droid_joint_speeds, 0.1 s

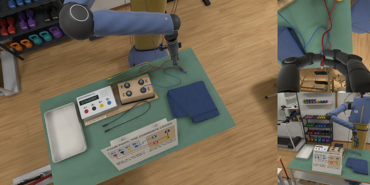R joints 86 16 -118 121 -52 -31 12, 531 107 130, 17 27 -95, -98 11 -14, 1, tips 0 -14 157, 15 8 160, -15 12 160. Torso joints 932. Base. Camera 1032 -166 1047, -30 0 -95, 9 100 -3

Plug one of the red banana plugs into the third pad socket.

[-0.19, 0.45, 0.16, 0.21, 0.30, -0.34, 0.64, 1.00, 0.000, 0.000, 0.000, 0.000, 0.000, 0.000, 0.000, 0.000, 0.000, 0.001, 0.000, 0.000, 0.00]
